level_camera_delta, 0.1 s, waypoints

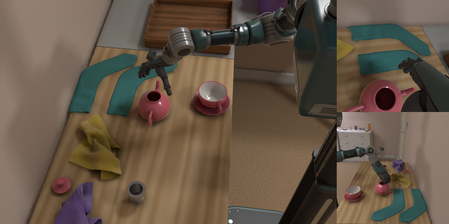R -43 992 939, -4 95 -31, -63 22 74, 96, tips 15 -31 111, 21 125 112, 4 125 113, -12 126 109, -29 121 88. Base. Camera 1135, 0 77 64, 100 0 0

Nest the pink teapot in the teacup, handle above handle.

R500515505500473501500t500501501i500499500m500501500r500500500l500499500 B500499500
